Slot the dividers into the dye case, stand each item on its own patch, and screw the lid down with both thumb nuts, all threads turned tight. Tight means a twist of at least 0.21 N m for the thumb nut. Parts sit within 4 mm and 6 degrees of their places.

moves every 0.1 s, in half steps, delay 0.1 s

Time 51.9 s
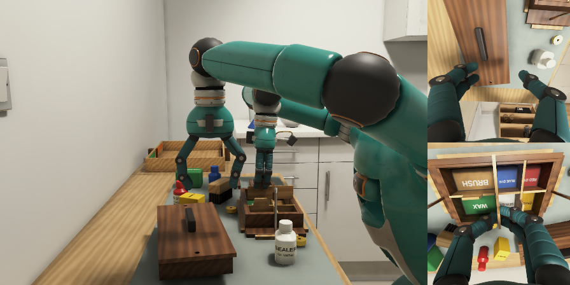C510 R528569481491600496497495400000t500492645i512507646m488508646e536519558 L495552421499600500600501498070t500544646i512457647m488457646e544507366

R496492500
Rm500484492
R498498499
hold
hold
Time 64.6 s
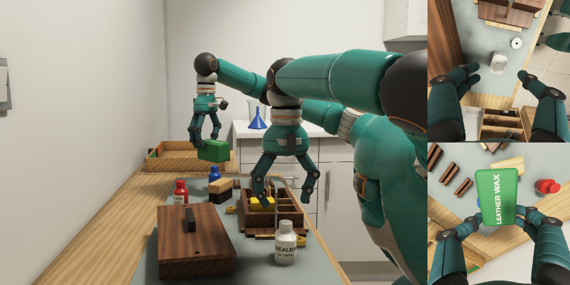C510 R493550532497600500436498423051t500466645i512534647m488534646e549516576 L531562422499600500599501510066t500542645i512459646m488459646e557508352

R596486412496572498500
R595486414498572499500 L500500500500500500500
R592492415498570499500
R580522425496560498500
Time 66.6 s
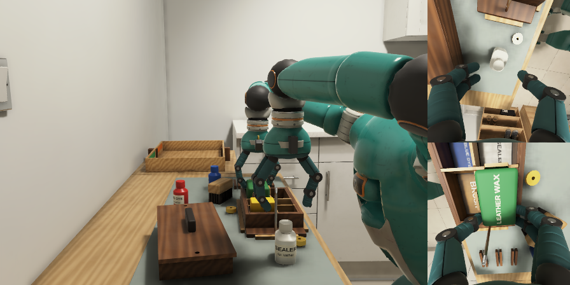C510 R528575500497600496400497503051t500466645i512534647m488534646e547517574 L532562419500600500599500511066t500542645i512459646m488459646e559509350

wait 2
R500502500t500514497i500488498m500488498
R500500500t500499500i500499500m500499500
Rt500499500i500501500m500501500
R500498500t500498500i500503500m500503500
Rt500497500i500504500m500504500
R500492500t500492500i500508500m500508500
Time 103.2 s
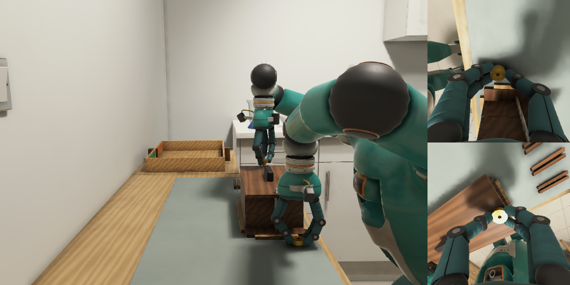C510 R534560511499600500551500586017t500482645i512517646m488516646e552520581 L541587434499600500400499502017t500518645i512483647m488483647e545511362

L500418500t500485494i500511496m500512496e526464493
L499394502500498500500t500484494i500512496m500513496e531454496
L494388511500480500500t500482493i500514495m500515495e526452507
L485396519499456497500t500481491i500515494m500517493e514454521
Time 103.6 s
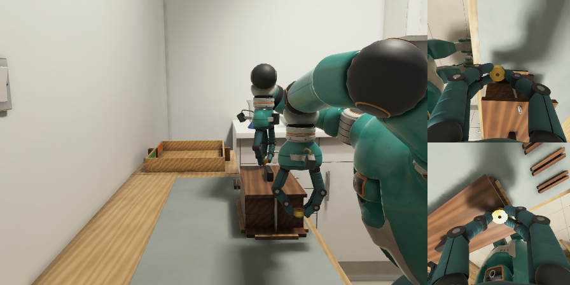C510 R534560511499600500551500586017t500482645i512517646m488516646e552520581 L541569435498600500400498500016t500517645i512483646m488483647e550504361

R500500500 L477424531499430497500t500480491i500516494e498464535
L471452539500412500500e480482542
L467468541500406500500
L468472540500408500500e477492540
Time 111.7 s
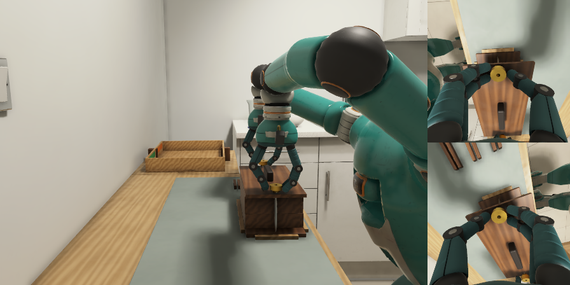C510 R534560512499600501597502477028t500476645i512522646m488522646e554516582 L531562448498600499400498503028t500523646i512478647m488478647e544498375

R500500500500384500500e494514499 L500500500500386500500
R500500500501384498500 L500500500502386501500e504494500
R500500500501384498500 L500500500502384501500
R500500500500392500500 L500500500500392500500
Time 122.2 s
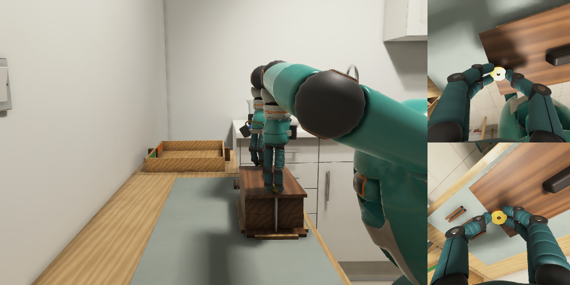C510 R534561511499600500445500416017t500480645i512513646m488516646e557510581 L532562448499600500534501594017t500519645i512485646m488484646e537513374

R496500503501618503500 L500500496498614499500e492520503
R498500504500618500500 L499502497497614501500
R498500504500616500500e512484499 L499502497497616501500e490516502
R498500504500616500500 L497500496498616499500
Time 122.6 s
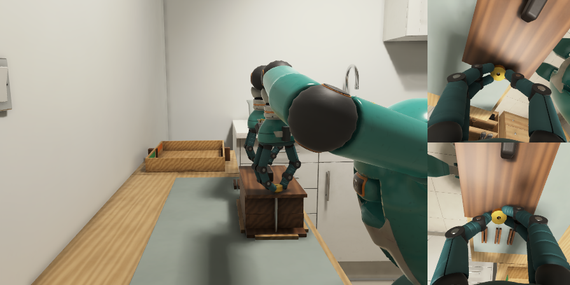C510 R534561511499600500400499497017t500480645i512513646m488516646e558507581 L532562448499600500596501527017t500518645i512484646m488484646e535517375

R500500504499618502500 L497500496498616499500
R500500504500618500500e509486500 L497502496500614500500e501502498
R500500504502616501500i500492497m500490496 L499500497499614502500
R501500503502616501500 L499500497499616502500e497508501
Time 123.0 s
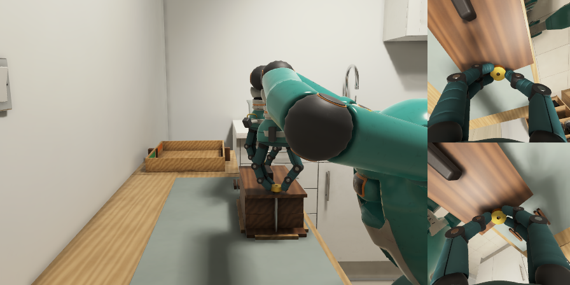C510 R533561511499600500425499567017t500480645i512513646m488516646e560504581 L532562448499600500589500454017t500518645i512484646m488484646e534521375

R501500503500608500500 L496502498498608499500
R503500504500568500500 L498500499500568500500
R502500501500526500500
R502500501
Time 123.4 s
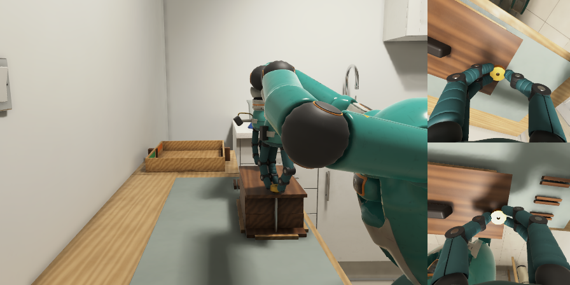C510 R533561511499600500487500599017t500480645i512513646m488515646e561502580 L532562447499600500538500407017t500518645i512484646m488483646e533523376

hold
Rt500508498i500495499m500493498 Lt500491496i500506498m500506498
R502498501500502500500t500503499i500498499m500498499 L497500501500502500500t500497499i500502499m500502499
Rt500499500i500501500m500501500 L497498501t500501500i500499500m500499500
R502498501500492500500t500498500i500502500m500502500 L498498499500494500500t500502500i500498500m500498500
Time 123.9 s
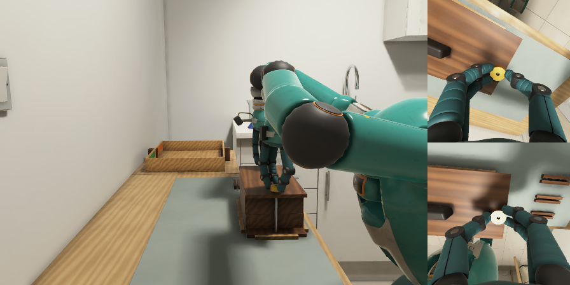C510 R533561511498600500491500600019t500479645i512513647m488516646e561502580 L532562447499600500535500406018t500519645i512483646m488483646e533523376

R502496501501476498500t500497500i500503500m500503500 L498498499500476500500t500503500i500497500m500497500
R502498501503438499500i500503500m500503500 L500498500500440500500t500502500e506482497
R500498500500404500500e498506499 L500498500500406500500
R500498500500388500500t500501500i500505500m500503500 L500498500500388500500
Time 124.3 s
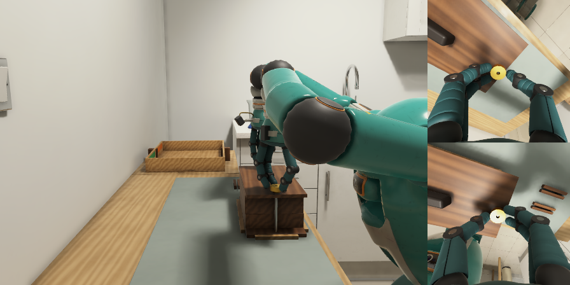C510 R534560511499600501469499595025t500476646i512516647m488519647e561503581 L531561447499600500554500416024t500521645i512480646m488480646e533522375

R500498500501384498500i500505500 L502500501500384500500e509476496
R500500500501384498500 L500500500500386500500
R500500500500384500500 L500500500502386501500t500501500i500499500m500499500
R500500500500384500500e495512502 L500500500502386501500e511476497
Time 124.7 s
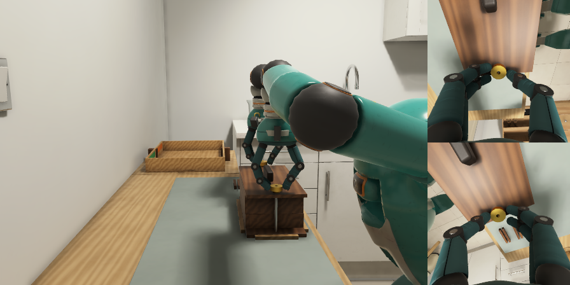C510 R534560511499600500405499531028t500477646i512521647m488522647e560505581 L531561447499600499600501494025t500522645i512480646m488480646e535517375

R500500500501384498500 L500500500500384500500
R500500500501384498500 L500500500500384500500
R500502500500384500500e493512501 L500500500502384501500i500499500e514476498
R500500500500384500500 L500500500502386501500
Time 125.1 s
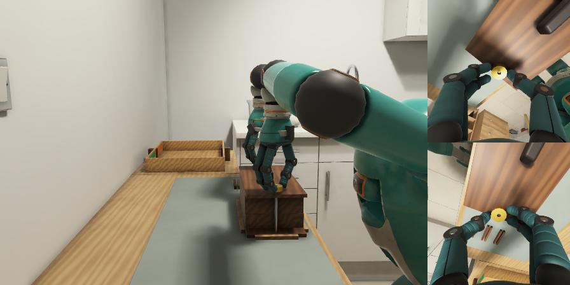C510 R534560511499600500414499448028t500477646i512522647m488522647e558508581 L532561447499600499571501571027t500523645i512479646m488479646e537512374

R500498500500384500500 L500498500500386500500
R500500500501384498500e492512498 L500500500500386500500
R500502500503384499500 L499500502500384500500e512476499
R501500498502382501500 L500500500502384501500
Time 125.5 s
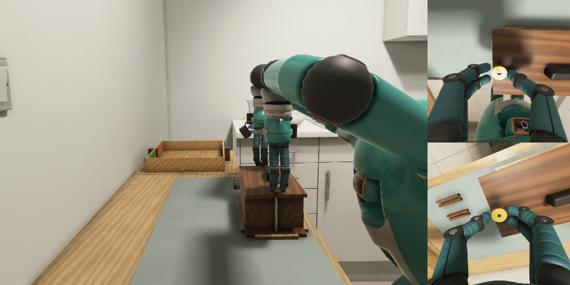C510 R534560511499600500483500402028t500477646i512522647m488522647e557511582 L531561447499600499494501600027t500523645i512478646m488479646e539508374

R500500500501384498500 L500500500502386501500
R500500500501384498500e494512499 L500500500500386500500e512474502
R500500500501384498500 L500500500500386500500i500499501m500499501
R500500500500384500500 L500500500500384500500
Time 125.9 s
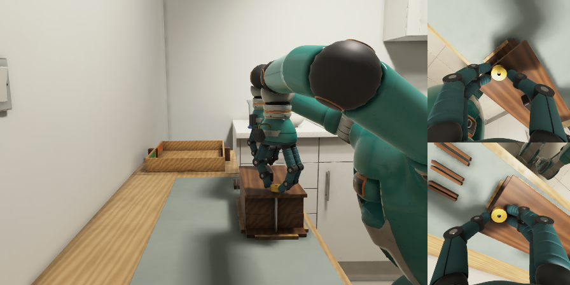C510 R534560511499600501563501422028t500477646i512522647m488522647e555514582 L531561447499600499422500562027t500523645i512478646m488479646e542503374

R500502500500384500500e494514499 L501500498502384501500
R500500500500384500500 L500500500502386501500
R500500500501384498500 L500500500500386500500e515474506
R500500500501384498500e492514498 L500500500500386500500
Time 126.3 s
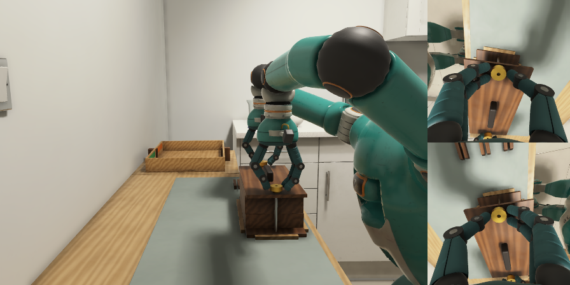C510 R534560511498600500600502497028t500477646i512522647m488522647e554517582 L532561447499600500402499482028t500523645i512477647m488478647e544498374

R500500500500384500500 L500500500500386500500e505490503
R500500500500384500500 L500500500502386501500
R500502500500392500500 L500500500502394501500
R500500500500432500500 L500500500500432500500
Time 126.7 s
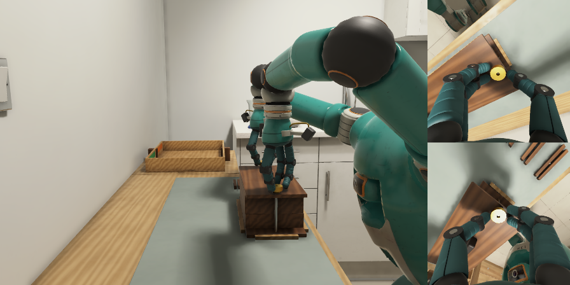C510 R534560511499600500568501573028t500477646i512522647m488522647e552521581 L531561447499600500447499415028t500523645i512477647m488478647e546495375

R500500500502474501500 L500500500500474500500
hold
hold
R500500500500504500500t500504500i500495500m500496500 L502500501500502500500t500496500i500505500m500505500
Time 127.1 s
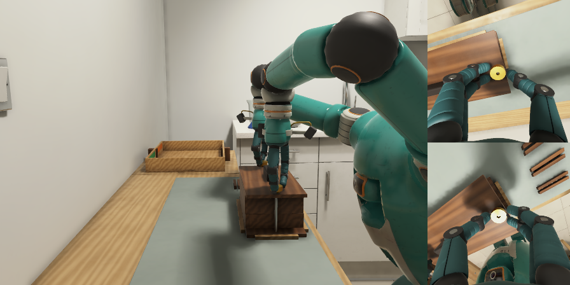C510 R534560511498600501552500586028t500477646i512522647m488522647e551522581 L531561447499600500466499406028t500523645i512477647m488478647e547494375

Rt500505500m500495500 L502502501500504500500i500506500m500506500
R498502499500504500500t500505500i500495500m500495500 L502502501500506500500t500496501i500506500m500506500
R498502499500506500500t500500499i500495500m500495500e502496501 L499502502500506500500t500501500i500506500m500506500
R500502500500506500500t500499500i500495500m500499500e504494502 L500502500500504500500t500501500i500506500m500501500
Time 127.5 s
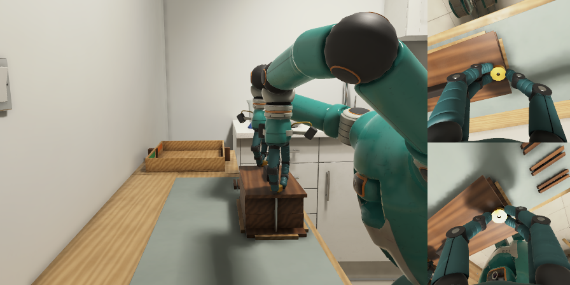C510 R533560511498600501554500584020t500480646i512517647m488518647e551522581 L532561447498600500463499407021t500520646i512483647m488482647e547494375

R500502500500512500500t500504499i500498499m500497499e502496501 L500502500500512500500t500497499i500501499m500502499
R500502500500550500500t500511497i500496498m500495498 L498502499498550499500t500491498i500503498m500505498
R498502499498592499500t500512496i500495497m500494497 L498502499498590499500t500486496i500507497m500508497
R500502500499612502500m500493498e510482503 L500500500500610500500t500485494i500510496m500511496
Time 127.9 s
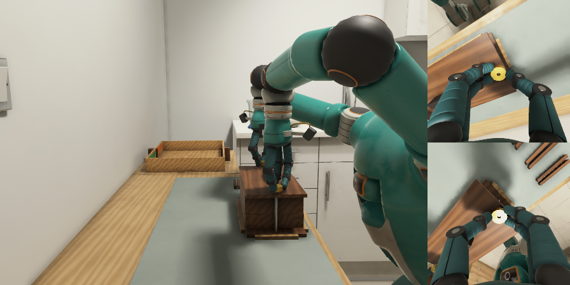C510 R533561511498600501568500574019t500481646i512516647m488517647e551521581 L532562447499600499448499414019t500520646i512484647m488483647e546495375

R500502500499616502500i500493498 L502500501500614500500t500487495
R500500500499616502500t500509497 L502500501498616499500t500487495
R500500500500616500500m500492498e508482502 L502500501498616499500e489518499
R501500498500616500500t500511496i500491497m500491497 L502500501498614499500
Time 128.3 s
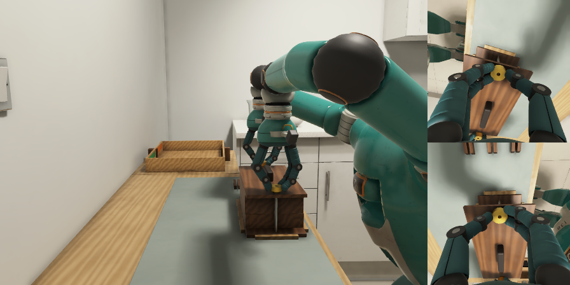C510 R533561511498600501599502489018t500482645i512516646m488517647e553518581 L531562447499600499400499490017t500519645i512485646m488484647e543501374

R501500498499616502500t500512496i500490497m500490497 L503500499500616500500
R500502500499616502500t500513495 L503500499500616500500e490522497
R499502497499616502500e507484499 L503500499498614499500
R499500497499618502500 L503500499498616499500
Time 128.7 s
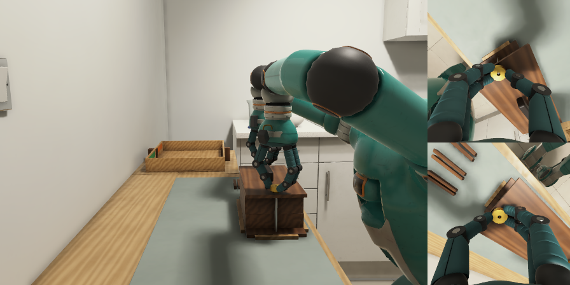C510 R534561512499600501556502417017t500482645i512516646m488517646e555515582 L531562448498600500427499568017t500519645i512485646m488484646e541505374

R498500499499616502500 L501500498498616499500
R498502499499616502500e509484500 L501500498498616499500e491520500
R496502498499616502500 L503500499498614499500
R496500498499618502500 L501500498498616499500
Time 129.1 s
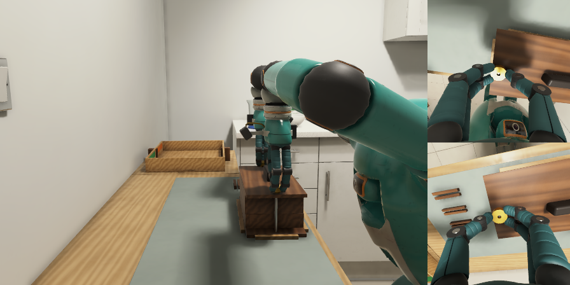C510 R534561511499600501475500403017t500482645i512516646m488516646e556511582 L531562448498600499503501600017t500519645i512485646m488484646e538510374

R496500498499618502500 L501500498498616499500e490520502
R496502500499618502500 L501500498498616499500
R496502500499616502500e507484499 L501500498500614500500e495518502
R497500501499616502500 L501500498498614499500
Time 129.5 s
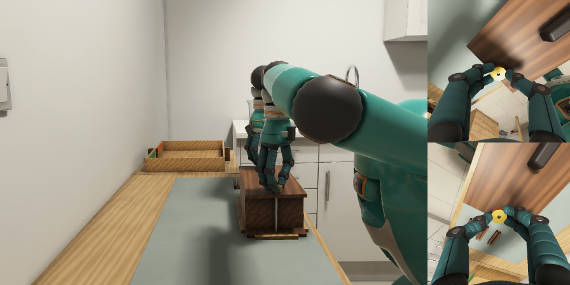C510 R534561511499600501415499447017t500481645i512515646m488516646e558509581 L532562448498600499570502572017t500519645i512485646m488484646e536514374

R497500501499616502500 L501500498498616499500
R497502501500616500500e506486497 L499500497498616499500e492522503
R497502501500618500500 L499500497500616500500
R496500503501618503500 L499500497500616500500e496516500
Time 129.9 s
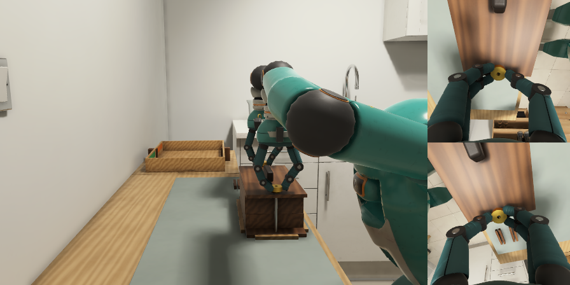C510 R534561511499600500404499529017t500481645i512515646m488516646e559506581 L532562448499600500600501496017t500519645i512485646m488484647e534519375

R496502503501616503500 L499500497498616499500e501498498
R499502502499616502500 L500500500497614501500
R499502502500608500500 L500500500499606502500e495510504
R499502502500570500500 L498500499500568500500
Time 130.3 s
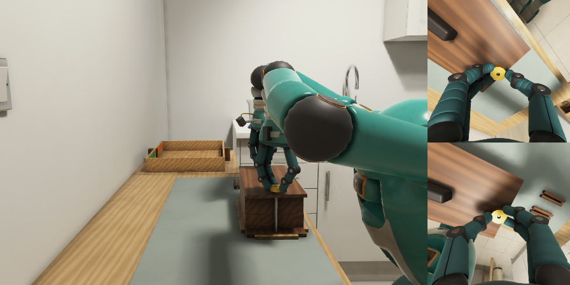C510 R534561511498600500469499595017t500481645i512515646m488516646e561503581 L532562448498600499555500416017t500518645i512485646m488484647e533521376

L498500499500526500500
R499502502500504500500
hold
Rt500510497i500494498m500494498 L500500500t500490497i500507498m500508498
R499500502500502500500t500504499i500498499m500498499 L500500500498500499500t500497499i500502499m500503499
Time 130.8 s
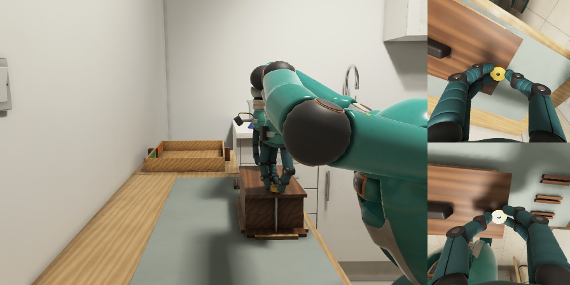C510 R534561511499600500489500599017t500481645i512515646m488516646e561502580 L532562447498600500536500407017t500518645i512485646m488484647e533522376

Rt500499500i500501500m500501500 L500498500t500501500i500499500m500499500
R499498502500492500500t500498500i500502500m500502500 L500498500500494500500t500502500i500498500m500498500
R499498502502474501500t500497500i500503500m500503500 L500498500502478501500t500503500i500497500m500497500
R500498500503438499500t500497500i500504500m500504500 L500498500500440500500t500504500i500497500m500497500
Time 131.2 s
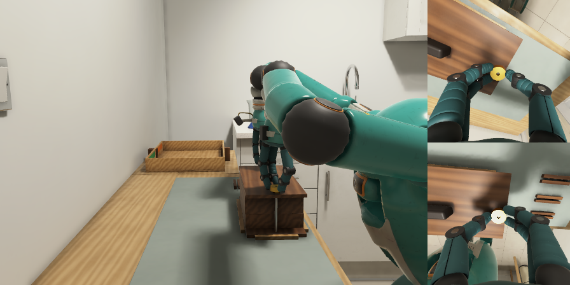C510 R533561511498600500488500599021t500479646i512516646m488517647e561502580 L532562447499600499538500407021t500520646i512483647m488482647e533522376

R501500498501404498500t500498499e496506500 L500498500500404500500i500497500e509478496
R500500500501388498500i500504500m500503500 L500500500502388501500t500501500
R500500500500384500500t500501500 L500500500502386501500i500498500m500498500
R500500500501384498500 L500500500500386500500e511472497
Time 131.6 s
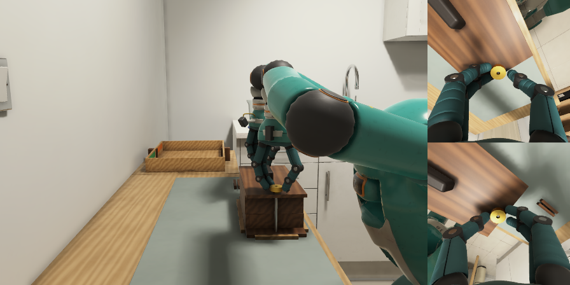C510 R533561511499600501442499581027t500476645i512519647m488521647e560504580 L532561447499600499577501437027t500524646i512480647m488479647e534519375

R500500500501384498500 L499500502501386498500
R500500500501384498500e495510502 L500500500502386501500
R500502500500384500500 L500500500502386501500
R500500500500384500500 L500498500502384501500
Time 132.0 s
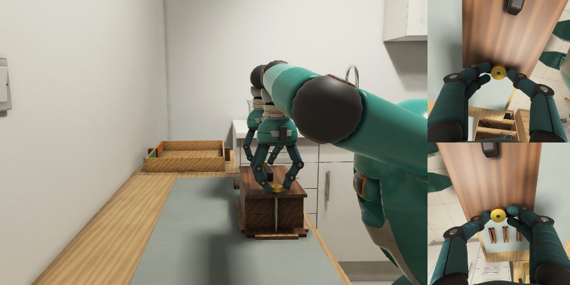C510 R533561511499600501400499499028t500477646i512522647m488522647e558507581 L532562447499600499597501526028t500523646i512478647m488478647e536514374

R500500500501384498500e495510502 L500500500500384500500e512476495
R498500499501384498500 L500500500500386500500
R500500500501384498500 L500500500500386500500
R500500500501386498500 L500500500502386501500e512478499
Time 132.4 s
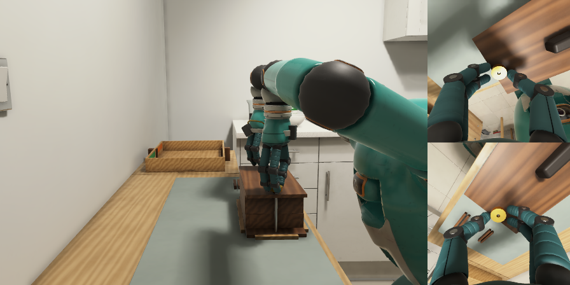C510 R533561511498600500436499423028t500477646i512522647m488522647e557510581 L532561447499600499544501590028t500523646i512478647m488478647e539509374

R500500500501384498500 L500500500502384501500
R500500500500384500500e496510500 L500500500500386500500
R500500500500384500500 L500500500500386500500
R500500500500384500500 L500500500502384501500e514474503
